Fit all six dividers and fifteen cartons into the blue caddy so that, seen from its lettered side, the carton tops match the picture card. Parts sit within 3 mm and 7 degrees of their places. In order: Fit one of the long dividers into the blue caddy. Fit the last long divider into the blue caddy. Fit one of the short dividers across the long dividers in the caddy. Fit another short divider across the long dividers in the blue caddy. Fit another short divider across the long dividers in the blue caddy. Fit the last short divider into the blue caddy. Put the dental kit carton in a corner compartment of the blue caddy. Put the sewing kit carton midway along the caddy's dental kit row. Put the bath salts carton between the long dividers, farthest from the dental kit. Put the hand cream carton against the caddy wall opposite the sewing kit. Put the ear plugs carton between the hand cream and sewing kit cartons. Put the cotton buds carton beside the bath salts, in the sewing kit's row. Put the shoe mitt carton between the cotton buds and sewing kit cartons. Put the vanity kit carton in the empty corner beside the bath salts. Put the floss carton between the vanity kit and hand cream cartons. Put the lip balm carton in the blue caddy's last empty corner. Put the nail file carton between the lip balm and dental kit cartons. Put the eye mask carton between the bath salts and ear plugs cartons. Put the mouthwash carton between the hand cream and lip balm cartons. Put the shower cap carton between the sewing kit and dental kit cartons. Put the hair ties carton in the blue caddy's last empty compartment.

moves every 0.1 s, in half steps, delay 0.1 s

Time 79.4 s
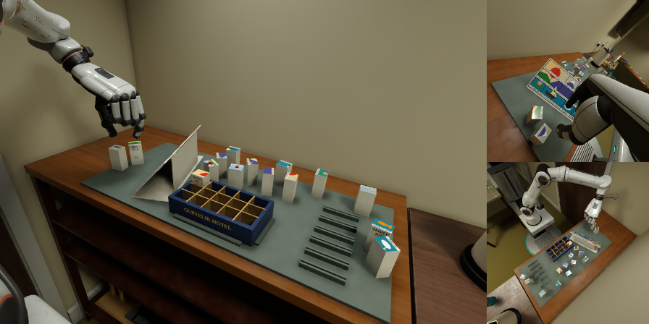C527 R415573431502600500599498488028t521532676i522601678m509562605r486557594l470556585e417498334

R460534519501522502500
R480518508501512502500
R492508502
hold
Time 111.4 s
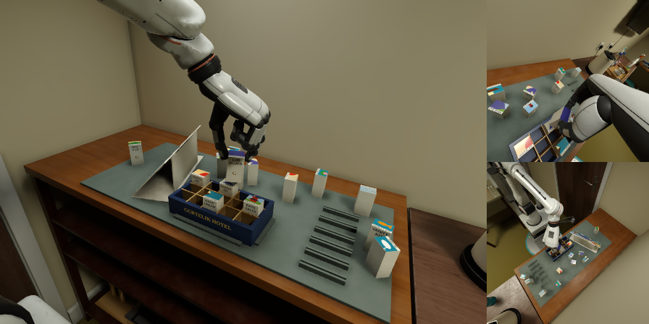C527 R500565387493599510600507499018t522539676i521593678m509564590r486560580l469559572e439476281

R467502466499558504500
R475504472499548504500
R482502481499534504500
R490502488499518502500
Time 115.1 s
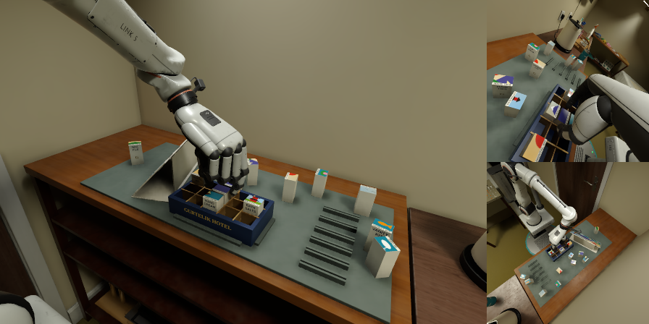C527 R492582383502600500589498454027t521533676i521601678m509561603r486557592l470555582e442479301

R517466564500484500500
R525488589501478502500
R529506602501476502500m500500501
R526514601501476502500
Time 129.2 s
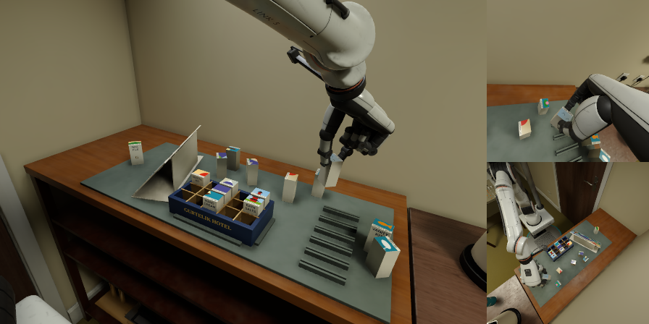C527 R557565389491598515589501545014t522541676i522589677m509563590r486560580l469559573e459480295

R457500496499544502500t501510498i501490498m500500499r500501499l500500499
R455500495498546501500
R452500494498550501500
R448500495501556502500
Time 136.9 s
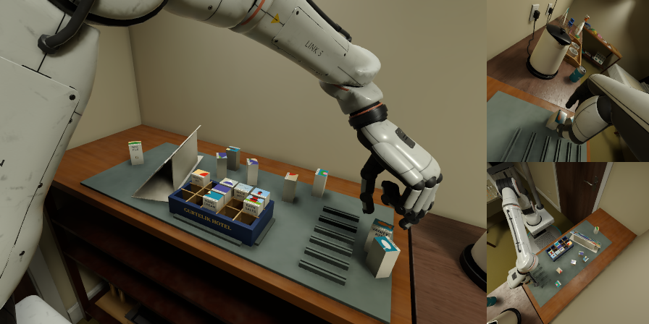C527 R578580357501600500578499438028t521532677i521601679m509562605r486557594l469555584e473489309

R499514496
R501524496
R499530498t500502500i500497500
R498528499
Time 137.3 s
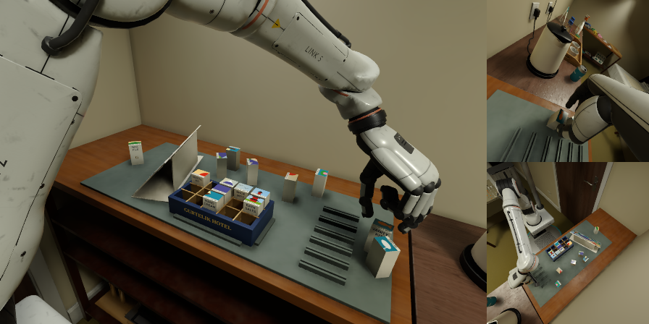C527 R578583357501600500578499438028t521532677i521601679m509562605r486557594l469555584e474489309

R498518499i500497500
R499506498t500506500i500493500
hold
Rt500505500
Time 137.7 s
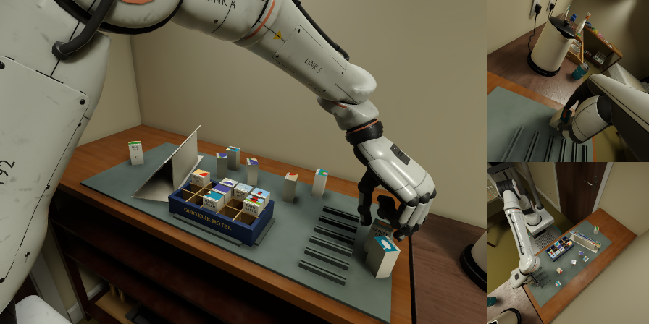C527 R578587357501600500578499438023t521535677i521598679m509562605r486557594l469555584e475490310

Rt500503499i500495498m500500499
R498488499t501507498i501491497m500500496r500500496l501501497
R498474499t501506498i501493498m500500495l501501496
R487448500t501509498i501493498m500500495r500500496
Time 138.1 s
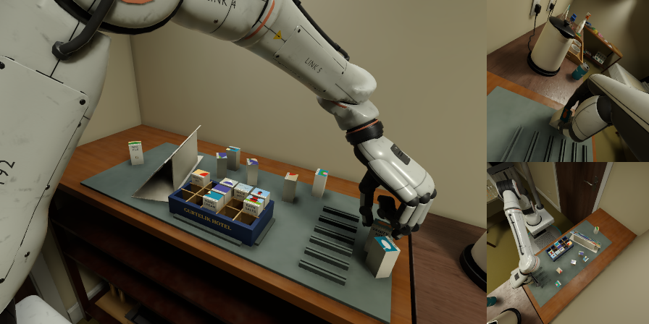C527 R578587357501600500578499438018t521538677i522593678m509562604r486557593l470556584e475490310

R473428502502498499500t501510498i501491498m500500495r500500496l501501496
R444416502504494501500m500500496r500500496
R413422503507492502500m500500496r500500496l501501497
R390444504507492502500m500500496r499501496l500501497
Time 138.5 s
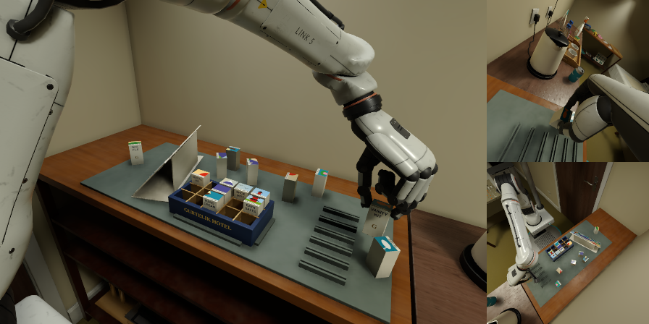C527 R572573358501600502580500439017t521539676i522593678m509562598r486557587l470557579e468485305

R382472504507492502500m500500496r499501496l500501497
R380490505507492504500m500500496r499501496l500501497
R380496505508490506500m500501496r500501497l500501497
R380500505510490505500
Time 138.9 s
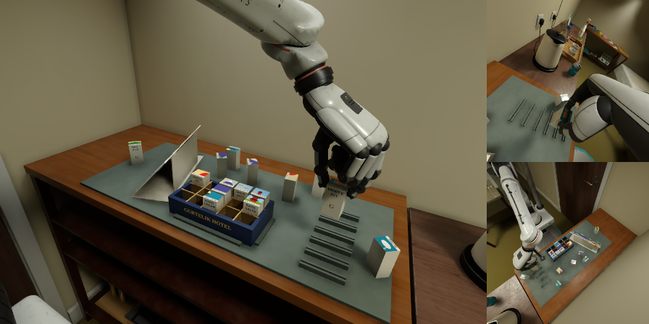C527 R551565359501600507583503444017t521539676i522593678m509562593r486558583l470558575e451478293

R380500505510492505500m500502498r500502498l500501498
R385500506508492506500
R389502505508490506500
R413502503506492505500r499502499
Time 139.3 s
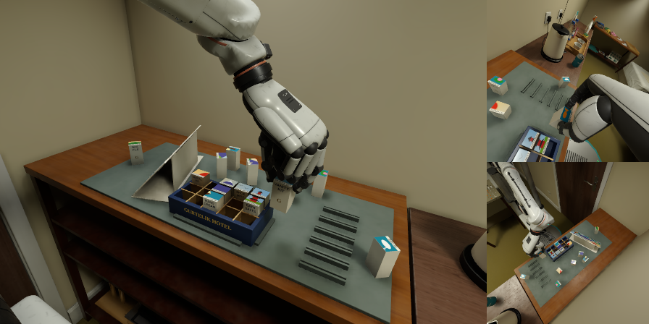C527 R522565361498599515587509451018t521539676i522593678m509564589r486560580l469560572e439476279

R444502502504496505500
R470502503
hold
hold
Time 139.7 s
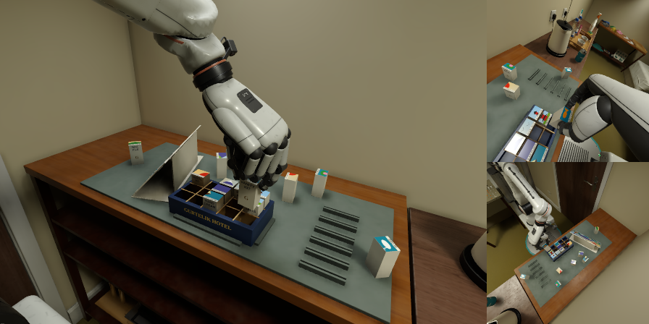C527 R508565362497598518588511455019t521539676i522593678m509564589r485561579l469560572e435476271

hold
R499500498501498502500
hold
R499504498
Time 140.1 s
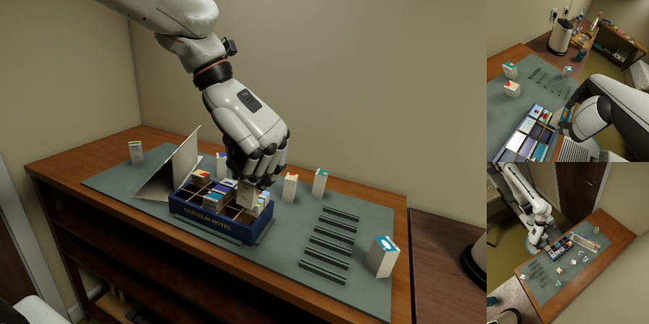C527 R508566362495598518588513455019t521539676i522593678m509564589r485561579l469560572e435476271

R502520499501502502500
R502534499
R501536498
R501530498
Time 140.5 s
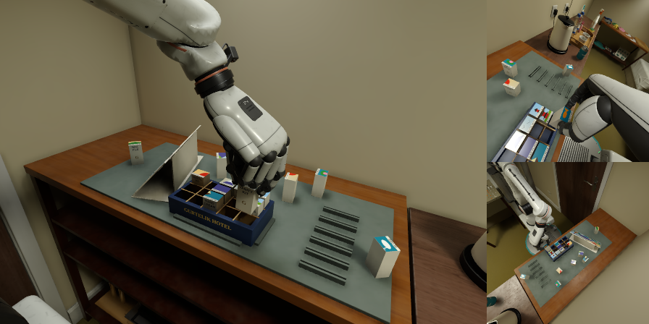C527 R508570362494598518588514455019t521539676i522593678m509564589r485561579l469560572e435476272

R499520498500500500500
R499512498
R501506496
R501506498498500499500
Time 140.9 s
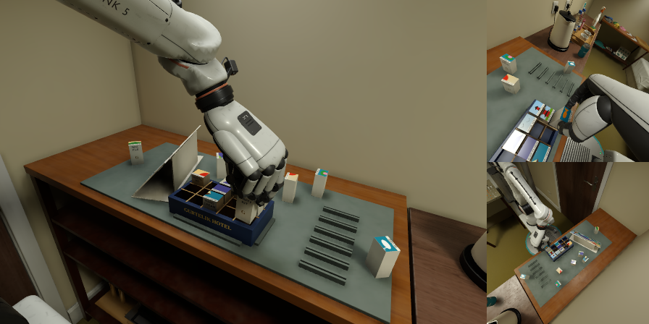C527 R508575362494598518588514455019t521539676i522593678m509564589r485561579l469560572e436476273

R498512507488500495500
R495520518479500494500
R494532523477500492500
R495540518479500494500
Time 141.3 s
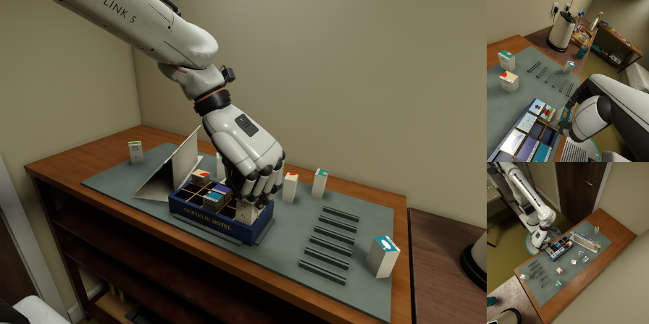C527 R508578363497599510588507454019t521539676i522593678m509564589r485561579l469560572e439476279

R498538507
R500528500t500507499i501494499
R499516498t500502500i500499500
R499506498t500499500i500501500
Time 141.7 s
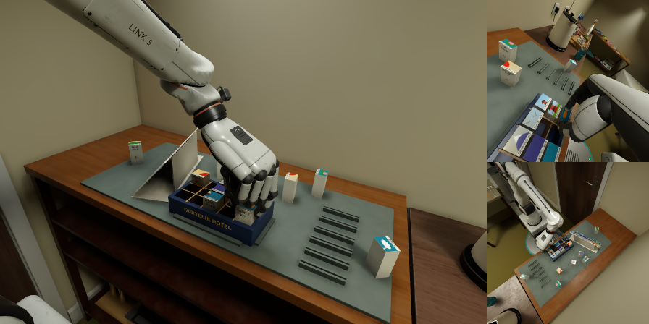C527 R507585365500600500588500453019t521539677i522593678m509564589r485561579l469560572e443476289

R499502498t500498500i500501500
Rt500498500i500502500
Rt500497500i500502500
Rt500496500i500505500m500499504r500499502l500499502
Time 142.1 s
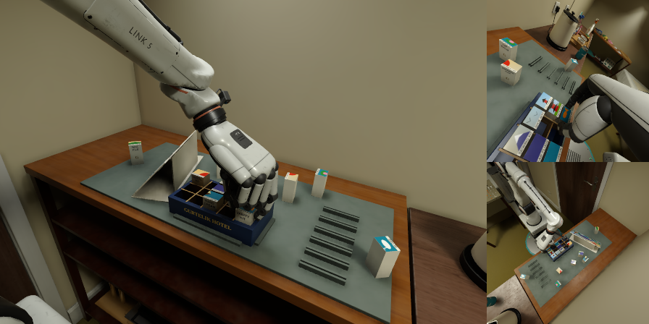C527 R507587365500600501588501453021t521537677i522595678m509564589r485561579l469560572e443476289

Rm500498509r501495505l501496504
Rm500497511r500499507l500498506
R501496498m500499510r500499505l502497505
R499484498m500500507r500499503l501499507
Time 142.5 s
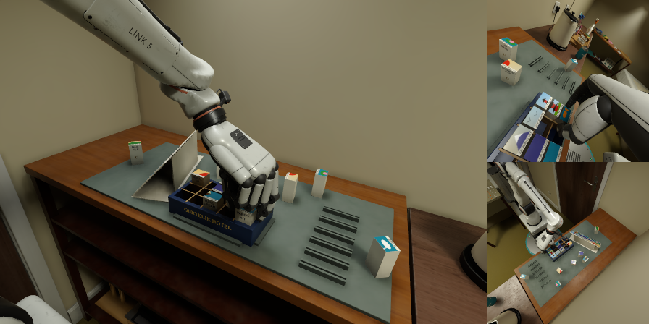C527 R507587365500600501588501453027t521533677i522600678m509562596r486558583l469557575e443476289

R501470498t500503500i499497500m500501505r500498508l501499507
R513456496500496500500t500505499i500496499m500501502r500499506l500500505
R531450491500490500500t500503500i500497500m500500502r500500505
R559464480500482500500t500503499i500497499m499500500
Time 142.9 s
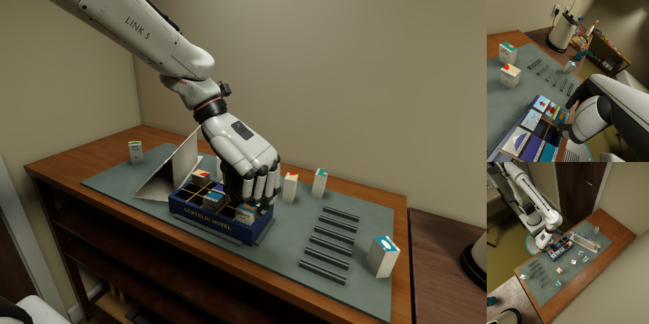C527 R508581364500600501589501455024t521535677i521599678m509562605r486557592l469555584e442476286

R587484471500476500500t501505499i501494499m500500497r500501498l501500498
R605496468499472498500t500499500i500499500m500501500r500500501l501500500
R611498466501470498500m500500501r500500501
R610498464501468496500i499503501
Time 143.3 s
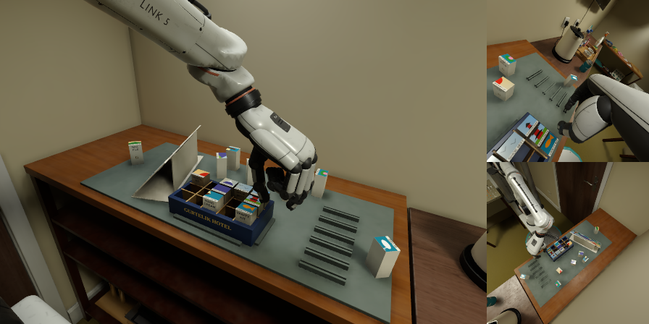C527 R522576360499600500595501468018t522539676i522594677m509562603r486557592l470556583e441476283

R614498463501468496500
R612498464503468495500
R614500463503468495500
R607506465503470495500
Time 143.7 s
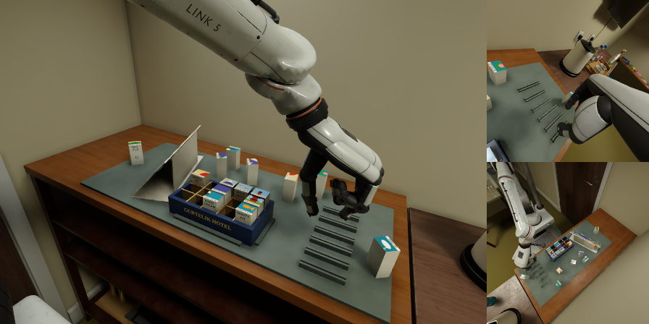C527 R550576352498600499600502495022t521536676i522597678m509561605r486557594l470556584e445476284

R601512467502474493500
R576514475500480494500
R547514484501488496500
R522508491
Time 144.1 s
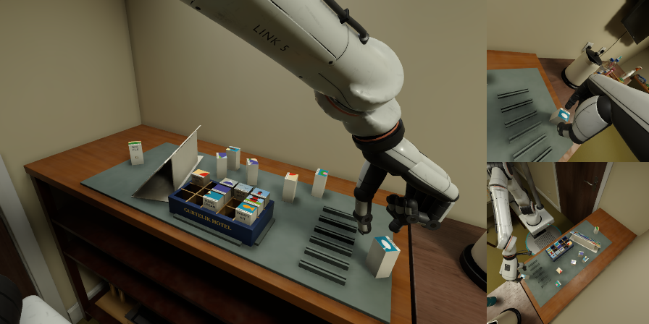C527 R570578345499600499599501515022t521536676i522597678m509561605r486557594l470556584e455478288

hold
R498498501501500498500
hold
hold
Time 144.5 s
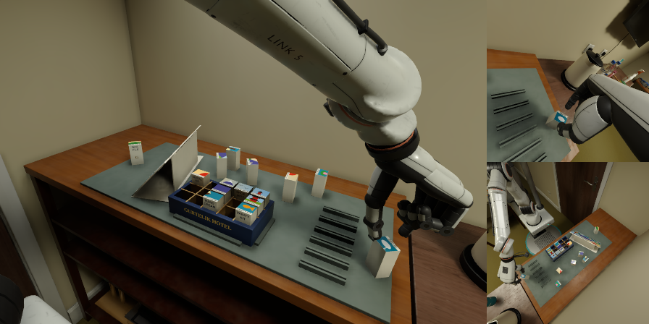C527 R573579344500600500598500517022t521536676i522597678m509561605r486557594l470556584e457478288

hold
hold
R498500501
R496500501
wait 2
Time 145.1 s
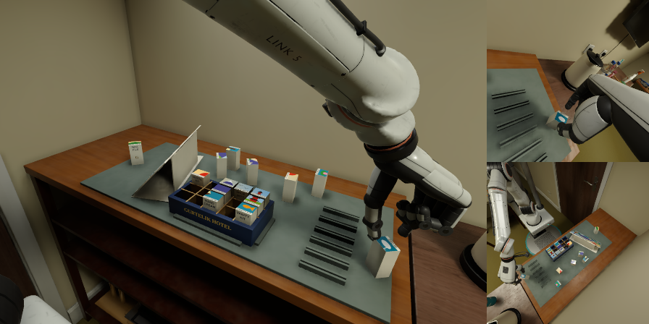C527 R573580345501600500598499518022t521536676i522597678m509561605r486557594l470556584e457478288

R500498500
hold
R499504498
R501514496498500501500
R501526496
R501532498
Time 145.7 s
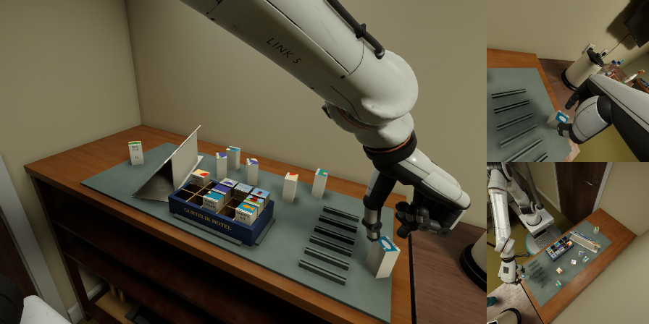C527 R573581344500600500598500518022t521536676i522597678m509561605r486557594l470556584e457478289

R499530498t500501500i500498499
R500520500t500505500i500494499m500500499r500500498l500500499
R498508499t500502500i499497500m500500501r499500500l500500501
R498502499t500504500i499497500r500500501
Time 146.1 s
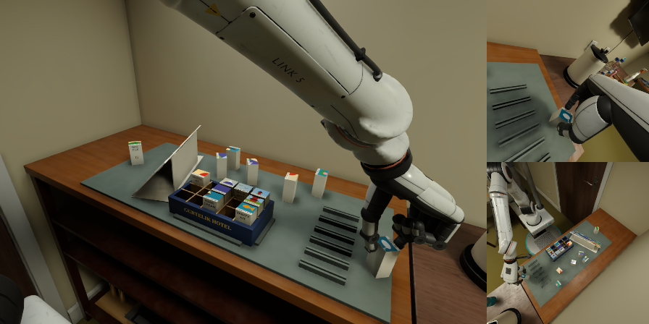C527 R574587344500600499598500518021t521536676i522596678m509561605r486557594l470556584e460479290

Rt500504500i500497500r500500501l500500501
Ri500495500
Rt500504500
Rt500499500i500500499
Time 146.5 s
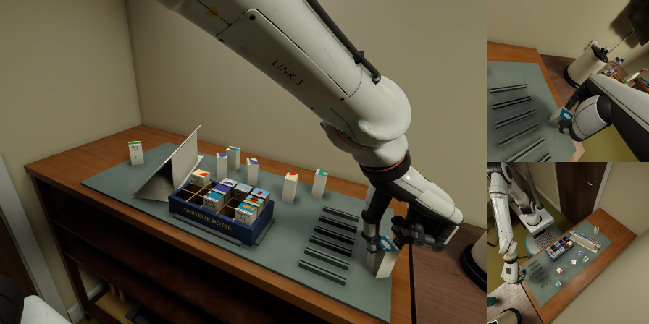C527 R573588344500600499598500518013t521542676i522592678m509561606r486557594l469555585e460479290

Rt500503499i500497499m500501498r500500498l501500498
Rt501507498i501493498m500499495r500500496l501501496
Rt501510497i501492498m500499495r500500496
Rt501509498m500500495r500500496l501501496
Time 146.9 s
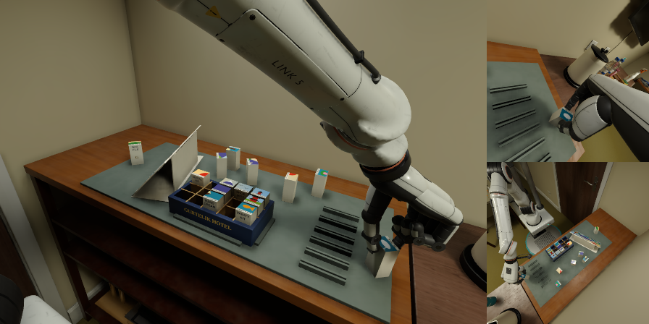C527 R573588344500600499598500518012t521542676i522590678m509562604r486557592l470556583e460479290

R500490500i501492498m500500495r500500496l501501496
R498476501r500500496
R494456502500504500500m500500496r500501496l500501497
R484434503501512502500m500500496r500501496l500501497
